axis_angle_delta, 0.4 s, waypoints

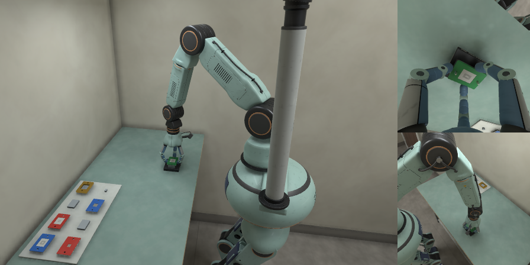R 390 -134 40, -1 1 -100, -20 98 1, 50, tips 0 -32 146, 29 17 146, -29 17 146. Base. Camera -17 833 739, 25 -85 -46, -95 -31 5

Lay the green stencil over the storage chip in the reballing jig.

position: 0.0 0.0 0.9; gripper: 6.4; thumb: 0.0 -0.7 0.0; index: 0.5 0.3 0.0; middle: -0.5 0.3 0.0
base: 0.0 0.0 0.0
